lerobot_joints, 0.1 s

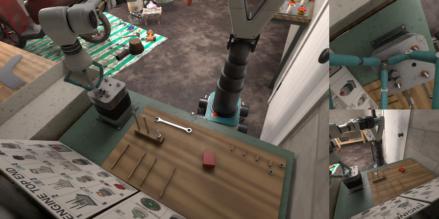R joints 72 76 -62 99 86 -98 -90, 524 -535 148, 0 0 -100, -36 93 0, 16, tips 0 -14 166, 13 7 167, -13 8 167. Torso joints 316. Base. Camera 905 -74 662, -57 -25 -78, -32 94 -7
{"j1.pos": 72.5, "j2.pos": 75.9, "j3.pos": -61.9, "j4.pos": 99.1, "j5.pos": 86.0, "j6.pos": -98.2, "j7.pos": -89.5, "grip.pos": 9, "thumb_x.pos": 0.0, "thumb_y.pos": -13.7, "thumb_z.pos": 166.5, "index_x.pos": 12.9, "index_y.pos": 6.6, "index_z.pos": 166.6, "middle_x.pos": -13.4, "middle_y.pos": 8.0, "middle_z.pos": 167.1, "t1.pos": 316.3, "forward.pos": 0.0, "left.pos": 0.0, "turn_left.pos": 0.0}

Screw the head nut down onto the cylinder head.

{"j1.pos": 73.7, "j2.pos": 75.8, "j3.pos": -63.3, "j4.pos": 99.0, "j5.pos": 86.3, "j6.pos": -98.1, "j7.pos": -107.0, "grip.pos": 6, "thumb_x.pos": 0.0, "thumb_y.pos": -10.4, "thumb_z.pos": 167.3, "index_x.pos": 12.3, "index_y.pos": 7.8, "index_z.pos": 167.0, "middle_x.pos": -9.9, "middle_y.pos": 5.8, "middle_z.pos": 167.0, "t1.pos": 315.6, "forward.pos": 0.1, "left.pos": -0.1, "turn_left.pos": 0.0}
